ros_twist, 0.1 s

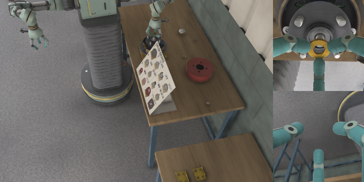R 380 -450 271, 0 0 -100, -64 77 0, 50, tips 0 -33 147, 29 16 147, -29 17 147. L 367 368 172, 0 1 -100, 87 49 1, 27, tips 0 22 132, 18 -10 132, -19 -10 132. Base. Camera 1843 -153 1518, -59 15 -80, 25 97 0

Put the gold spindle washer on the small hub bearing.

right_twist: {linear: {x: 0.000, y: 0.000, z: 0.000}, angular: {x: 0.00, y: 0.00, z: 0.00}}
right_gripper: {position: 0.050}
right_thumb: {thumb_x: 0.000, thumb_y: 0.000, thumb_z: 0.000}
right_index: {index_x: 0.000, index_y: 0.000, index_z: 0.000}
right_middle: {middle_x: 0.000, middle_y: 0.000, middle_z: 0.000}
left_twist: {linear: {x: -0.001, y: 0.002, z: -0.003}, angular: {x: 0.00, y: 0.00, z: 0.00}}
left_gripper: {position: 0.012}
left_thumb: {thumb_x: 0.000, thumb_y: 0.000, thumb_z: 0.000}
left_index: {index_x: 0.000, index_y: 0.000, index_z: 0.000}
left_middle: {middle_x: 0.000, middle_y: 0.000, middle_z: 0.000}
cmd_vel: {linear: {x: 0.000, y: 0.000}, angular: {z: 0.00}}
